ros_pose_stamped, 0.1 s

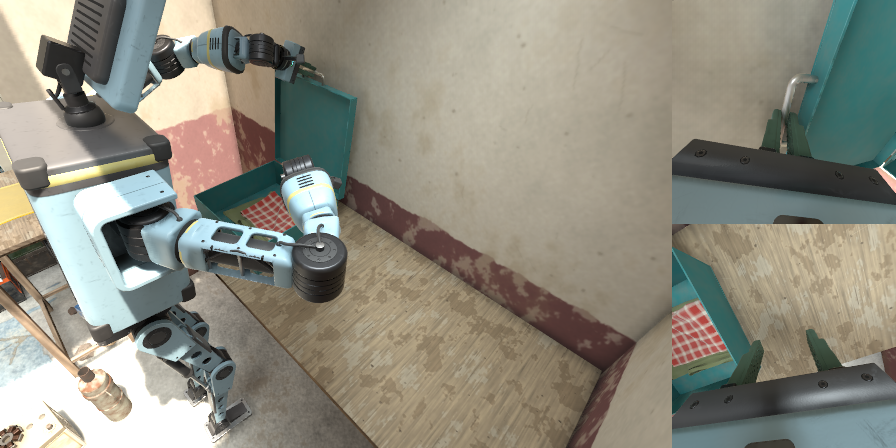R 393 -274 244, 20 -3 -98, -14 -99 0, 61. L 684 89 520, 89 3 -46, -46 0 -89, 10. Base. Camera -82 -854 924, 52 54 -66, 74 -68 2
right_pose: {position: {x: 0.3932, y: -0.2742, z: 0.2435}, orientation: {x: 0.992, y: -0.068, z: 0.103, w: 0.006}}
right_gripper: {position: 0.0605}
left_pose: {position: {x: 0.6843, y: 0.0891, z: 0.5200}, orientation: {x: -0.609, y: 0.600, z: -0.359, w: 0.374}}
left_gripper: {position: 0.0097}
base: {forward: 0.0000, left: 0.0000, turn_left: 0.000}

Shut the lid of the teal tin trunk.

right_pose: {position: {x: 0.3932, y: -0.2742, z: 0.2438}, orientation: {x: 0.992, y: -0.068, z: 0.103, w: 0.006}}
left_pose: {position: {x: 0.6608, y: 0.0890, z: 0.5201}, orientation: {x: -0.611, y: 0.602, z: -0.355, w: 0.372}}
left_gripper: {position: 0.0000}
base: {forward: 0.0001, left: -0.0002, turn_left: 0.000}
